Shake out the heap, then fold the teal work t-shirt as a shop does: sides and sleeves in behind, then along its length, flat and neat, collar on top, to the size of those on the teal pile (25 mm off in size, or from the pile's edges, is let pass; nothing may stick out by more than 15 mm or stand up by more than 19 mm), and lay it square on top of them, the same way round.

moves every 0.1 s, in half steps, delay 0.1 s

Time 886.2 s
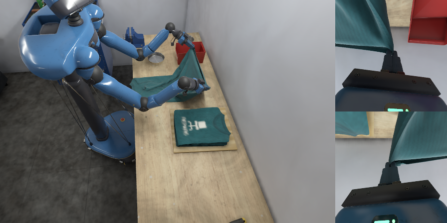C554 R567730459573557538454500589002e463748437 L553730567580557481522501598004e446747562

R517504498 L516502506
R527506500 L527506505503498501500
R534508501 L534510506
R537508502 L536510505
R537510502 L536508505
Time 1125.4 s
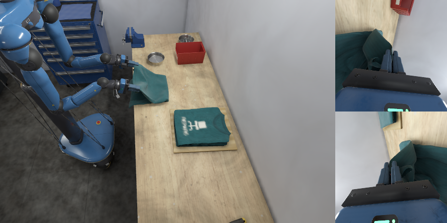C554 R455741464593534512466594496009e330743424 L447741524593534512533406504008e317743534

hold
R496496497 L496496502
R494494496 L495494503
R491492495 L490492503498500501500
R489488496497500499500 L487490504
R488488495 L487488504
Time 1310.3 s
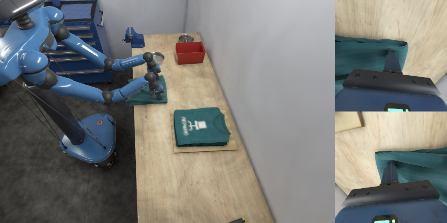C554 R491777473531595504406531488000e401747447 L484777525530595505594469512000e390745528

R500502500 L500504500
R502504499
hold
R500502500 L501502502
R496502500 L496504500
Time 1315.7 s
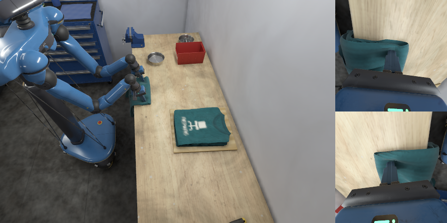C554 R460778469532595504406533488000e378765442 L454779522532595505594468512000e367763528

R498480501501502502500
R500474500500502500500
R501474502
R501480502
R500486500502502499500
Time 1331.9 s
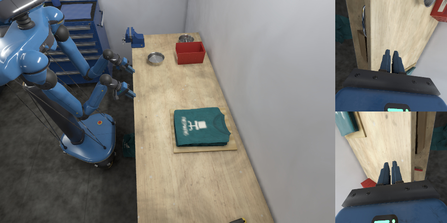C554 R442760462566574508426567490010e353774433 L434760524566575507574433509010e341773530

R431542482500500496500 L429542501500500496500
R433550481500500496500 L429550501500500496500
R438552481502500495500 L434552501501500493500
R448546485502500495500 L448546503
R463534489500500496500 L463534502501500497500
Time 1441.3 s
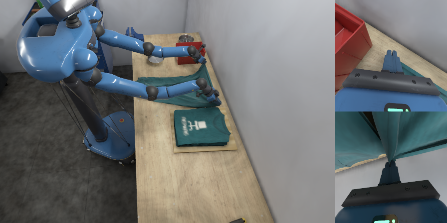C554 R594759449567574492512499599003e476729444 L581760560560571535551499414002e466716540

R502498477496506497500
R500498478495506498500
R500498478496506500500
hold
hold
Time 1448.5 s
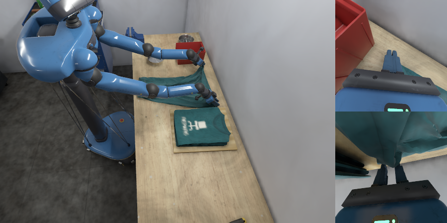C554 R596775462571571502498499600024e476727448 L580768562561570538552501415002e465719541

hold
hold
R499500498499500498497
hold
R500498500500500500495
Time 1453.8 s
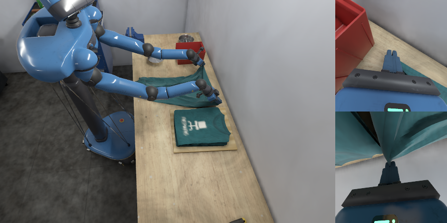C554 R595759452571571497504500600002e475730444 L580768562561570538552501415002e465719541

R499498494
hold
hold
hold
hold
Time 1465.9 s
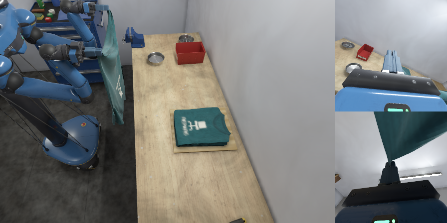C554 R422644433599504511489500599002e381720429 L411643538599504512512466407003e366720532

hold
hold
hold
hold
hold
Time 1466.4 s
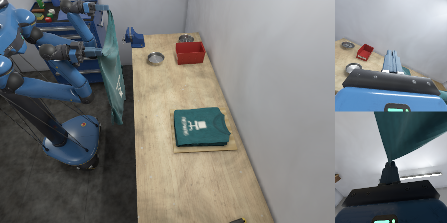C554 R422644433599504511489500599002e381720429 L411643538599504512512466407003e366720532

hold
R499460498 L499460503
R499428494 L498428505
R497446495 L495446504
R497492499 L496492502
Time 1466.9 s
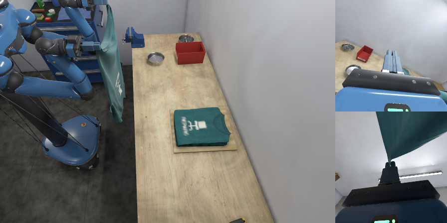C554 R422635432599504511489500599002e384711428 L411634538599504512512466407003e369711532

R500566500 L500566500
R502630499 L503630501
R502632499 L502632499
R500570500 L498570501
R496492500 L496492500
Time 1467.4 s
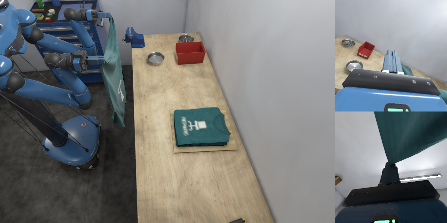C554 R423657432599503511489500599002e375732427 L412657538599504512512466407003e360732532

R496410500 L496410500
R498358501 L497358499
R500382500 L498382501
R497450499 L497450499
R497532499 L500532500
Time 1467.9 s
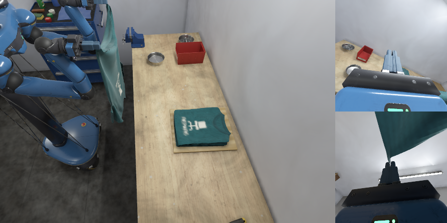C554 R422634432599504511489500599002e384710428 L411634538599505512512466407003e369710533

R500608500 L502608499
R503642501 L503644501
R502598499 L500598500
R497526499 L497526499
R496440500 L496440500
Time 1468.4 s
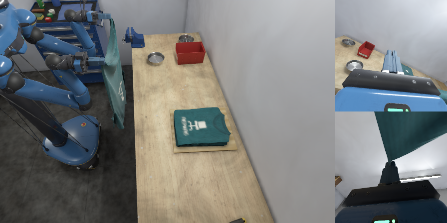C554 R423658432599503511489500599002e373735427 L412657538599504512512466407003e359734532

R497374499 L497372499
R498364501 L498364501
R498420501 L498422501
R497496499 L498496501
R500580500 L500580500
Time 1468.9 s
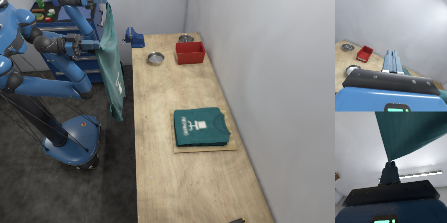C554 R422634432599504511489500599002e385709428 L411634538599505512512466407003e370709533

R502634499 L502634499
R502604499 L502604499
R498540501 L497538499
R496504500 L496502500
hold
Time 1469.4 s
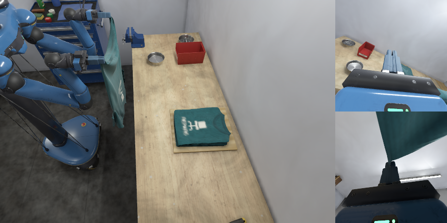C554 R422655432599503511489500599002e375732427 L411655538599504512512466407003e360732532

hold
L500500500
hold
hold
hold
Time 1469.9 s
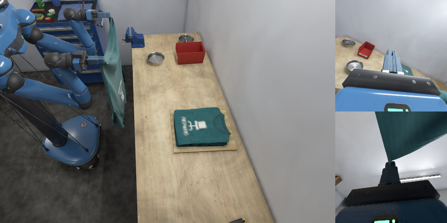C554 R422655432599504511489500599002e375732427 L411655538599504512512466407003e360732532

hold
hold
hold
hold
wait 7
R514510502500502504500 L513510505501498502500
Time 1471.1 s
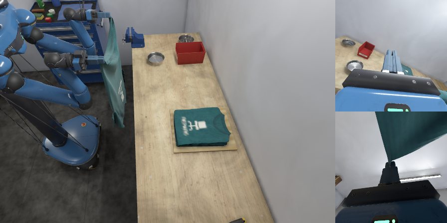C554 R422655432599504511489500599002e375732427 L411655538599504512512466407003e360732532

R531524505500502509500 L530524507501496506500
R550538507499504512500 L547540510502492513500
R564550509499506516500 L558552514503490514500
R566556508500506518500 L562558514503490514500
R563558507499506516500 L561558515501490515500
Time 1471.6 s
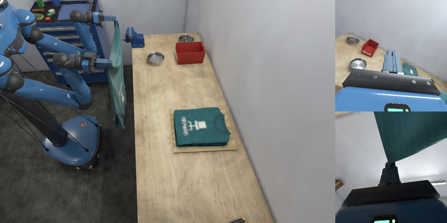C554 R435665434599515507493500600002e372736430 L423665541597513518521469407003e357737530

R559558507499506516500 L556558515502490517500
R556558506500506518500 L553560512503490516500
R554562507500506518500 L550562511503490514500
R552564506500506518500 L549564509501490515500
R549566505501506520500 L548566508502492517500
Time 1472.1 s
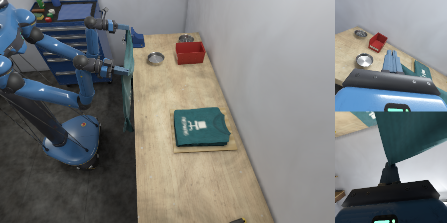C554 R450680436596529502498499600002e370739431 L437680545593526526533474409003e355740528

R548564503501508520500 L548566508502492519500
R546566504500508518500 L546568507502492517500
R545568505500506518500 L544568508502492517500
R545572505502506519500 L544572508500494518500
R542572504502506519500 L543572506500494518500
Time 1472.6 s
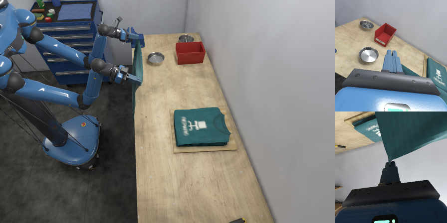C554 R463699437589546496505500600002e369739432 L450699547585541534544482412003e355740527

R539572503502506519500 L538572506502492517500
R539574503501506520500 L538574506502492517500
R537576502500508518500 L538576504502492517500
R532576502502508517500 L533574504502494517500
R525562501503506514500 L526560503501496515500
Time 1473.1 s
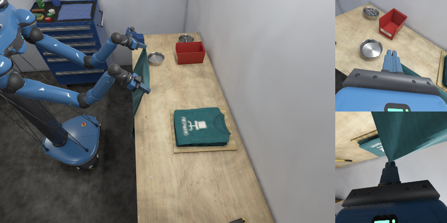C554 R476722438577563491512500599002e371737433 L463722548573556540553492415003e357737526

R516542501501504511500 L517542503501496511500
R506520499 L506520499
R500504500 L499506498
hold
hold
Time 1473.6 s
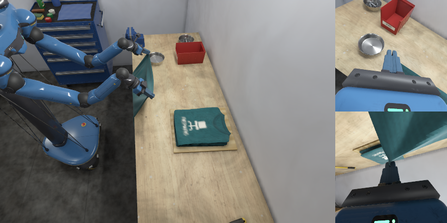C554 R479730438572568489515500599002e372735433 L466730549568560542555496416003e357736525

hold
hold
hold
hold
hold
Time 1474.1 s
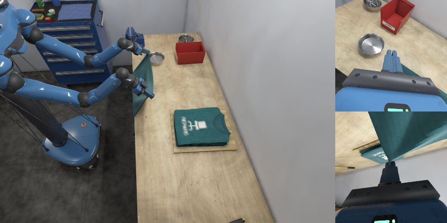C554 R479730438572568489515500599002e372735433 L466730549568560542555496416003e357736525

B501500500
B504500500
B506500500
R502502499 B508500500
B510500500
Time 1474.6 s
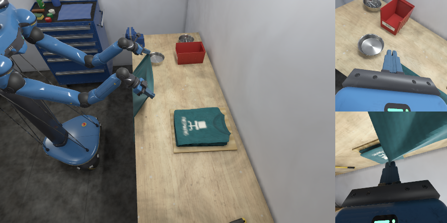C554 R480730438573568489515500599002e373735433 L467730549568560542555496416003e359736526

B513500500
B514500501
B516500501
B518499500
B520499500
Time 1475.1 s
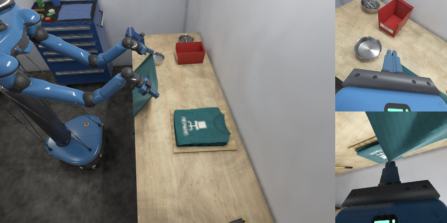C554 R488730440573568489515500599002e380736434 L474730550568560542555496417003e366736527

B522500500
R500500500 B523500500
L501500502 B524500501
B526500501
B527500500
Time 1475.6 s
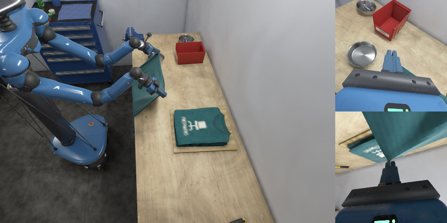C554 R500730441573568489514500599002e392736436 L487730552568560542555496417003e378736528

B528499500
B529499501
B530499501
B531500500
B531500500
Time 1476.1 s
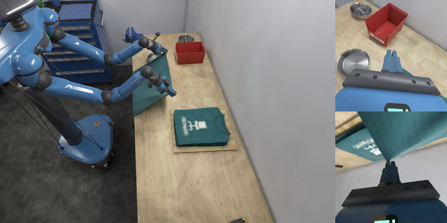C554 R515730444573568490514500599002e408736438 L502730554568560542555496417003e393736530

B531500501
B532499501
B532499500
B532500500
B531500501
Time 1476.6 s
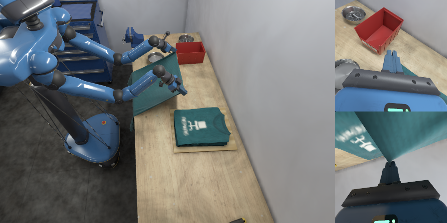C554 R533730446573568490514500599002e425736441 L519730557568560542555496417003e411736533

B531499501
B530499501
B530500500
B529500500
B529500500
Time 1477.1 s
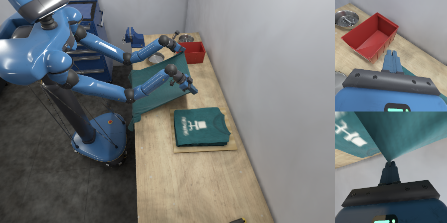C554 R550730449573568490514500599002e442736443 L536730560568560542556496417003e427736535

B527500501
B526499501
B524499500
B523500500
B521500500
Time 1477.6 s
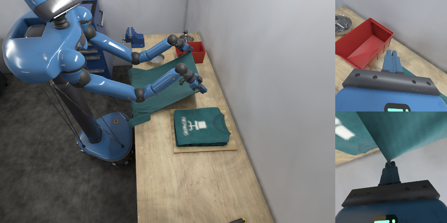C554 R565730452573568490514500599002e457736445 L551730562568560542556496417003e442736537

B520500501
B518500501
B516500500
B514499500
B512499500
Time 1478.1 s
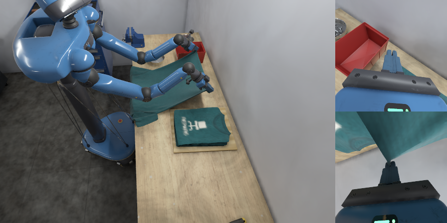C554 R575731454573568490514500599002e468736447 L561731564568560543556496417003e452736539

B510500500
B508500500
B506500500
B504500500
hold
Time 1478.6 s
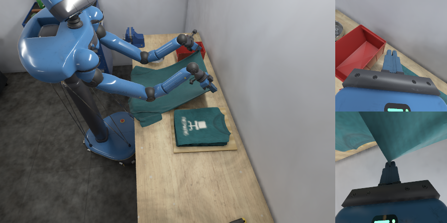C554 R580731454573568490514500599002e473736448 L566731564568560543556496417003e458736540

hold
hold
hold
hold
hold
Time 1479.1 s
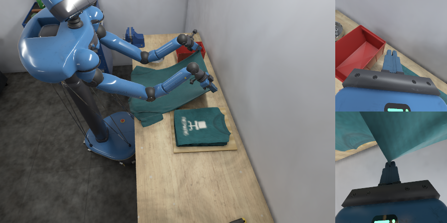C554 R581730454573568490514500599002e473736448 L566730564568560543556496417003e458736540

hold
hold
hold
hold
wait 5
R500506500e500508500 L500506500e500508500
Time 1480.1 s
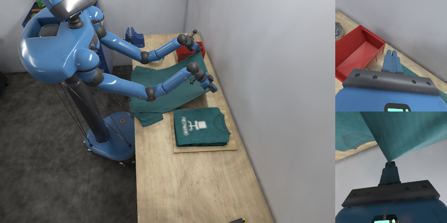C554 R581730454573568490514500599002e473736448 L567730564568560543556496417003e458736540

R500522500e500522500 L500522500e500522500
R500538500e500536500 L500538500e498536501
R500548500e497544499 L500548500e497544499
R500550500e497546499 L500550500e497546499
R500544500e498544501 L500544500e498544501
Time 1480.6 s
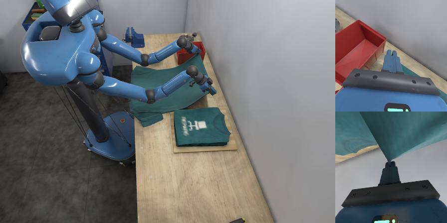C554 R581738454573568490514500599002e473743448 L567738564568560543556496417003e458743540

R497538499e500542500 L498538501e500540500
R497530499e503536501 L498530501e503536501
R500516500e504524500 L498516501e504524500
hold
hold
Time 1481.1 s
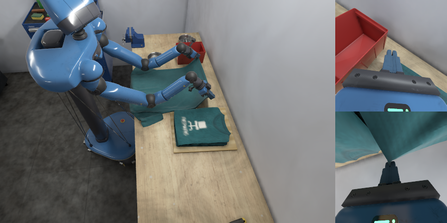C554 R581748454573568490514500599002e473753448 L567748565568560543556496417003e458754540

hold
hold
hold
hold
hold
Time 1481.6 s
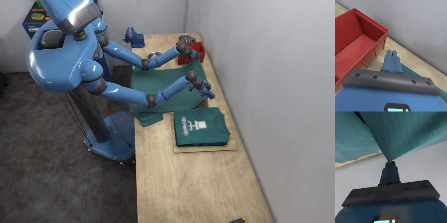C554 R581748454573568490514500599002e473753448 L566748565568560543556496417003e458754540

hold
R509508500 L511508499
R521518501501502502500 L523518502499500503500
R532530502500504504500 L536530505500500504500
R540540505500504504500 L541540507501500506500
R538546506502504504500 L540546505499498507500
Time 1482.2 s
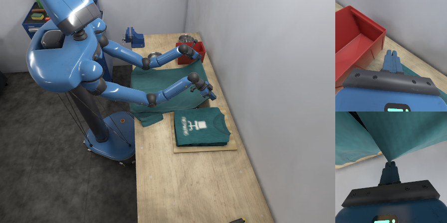C554 R585752454571569489515500599002e475750448 L571752565567561543556497417003e460750540

R536546505502504504500 L536546505498498505500
R532548502500502504500 L531548505500500504500
R529548504500502504500 L527550505499500503500
R526552503502502504500 L523554502499500503500
R522554505502502504500 L520556504500500504500
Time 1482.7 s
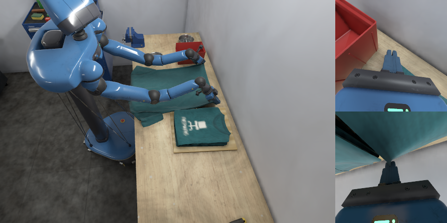C554 R595765455567573487518501598002e479742449 L581766567563565543557499418003e465740541

R517544503 L514548502
R510530502501500502500 L507534501499500503500
R504516500 L502516499
hold
hold
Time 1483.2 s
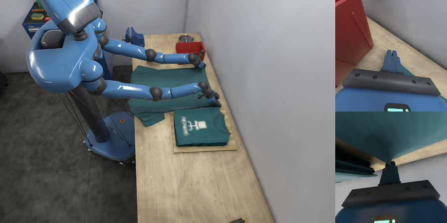C554 R599776456566574487519500598002e482736449 L584776567561567543557500418003e469731541

L500502500
hold
hold
hold
R501502502
hold
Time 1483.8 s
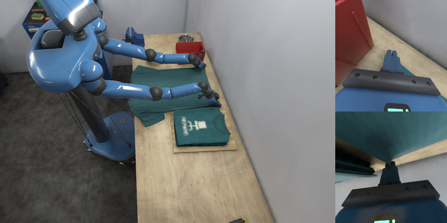C554 R599776456566574487519500598002e482736449 L584776567561567542557500418003e469731541

hold
R502502499500502500500 L501502502500500500524
L502502504
hold
R503502501 L501496502
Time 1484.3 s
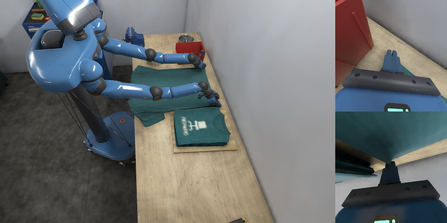C554 R599776456566574487520500598002e482735449 L584776567561567542557500418003e469731541

R503500501500498500500 L498472496
R501496502500496500500 L495442489
L483432479499500498500
R500496500502498499500 L471436472500502496500
R498494501502496499500 L466438467500504496500
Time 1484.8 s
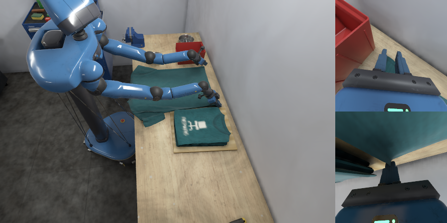C554 R600776456566574488518500598002e482735449 L582765564562566542557499418027e467736540

R498494501500496500500 L466436467502504495500
L469436468502504495500
R500498500500498500500 L467440469500504496500
R498498501500496500500 L456444468499504494500
R498496501 L444452467499506494500
